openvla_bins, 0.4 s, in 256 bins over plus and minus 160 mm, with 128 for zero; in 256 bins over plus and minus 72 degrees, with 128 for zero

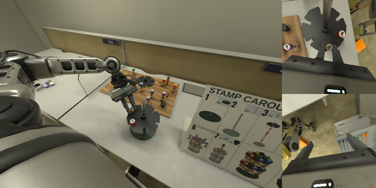R 496 395 -123, 0 71 70, 85 37 -37, 110. L -46 70 441, 32 88 36, -75 46 -47, 22. Base. Head 31 45. Camera 477, 0 -71 -70

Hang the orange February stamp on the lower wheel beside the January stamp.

128 128 128 128 128 128 255 128 139 117 128 134 134 0 128 128 128 128 128
